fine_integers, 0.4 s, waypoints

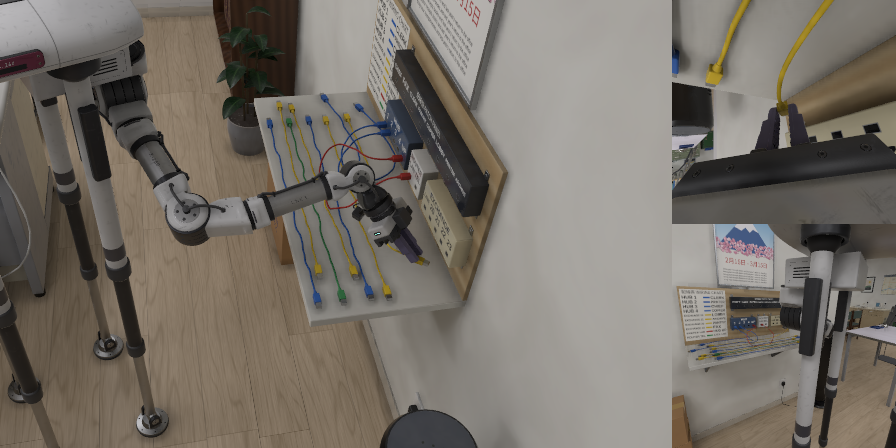R 642 -605 873, 35 -62 -70, 88 47 1, 14. Base. Camera -211 -1331 1988, 47 55 -69, 81 -58 8
64223,-60477,87287,12410,20661,-5009,1395,0,0,0

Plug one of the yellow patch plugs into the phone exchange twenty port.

64286,-55252,90733,6732,22675,-2715,0,1,-1,2
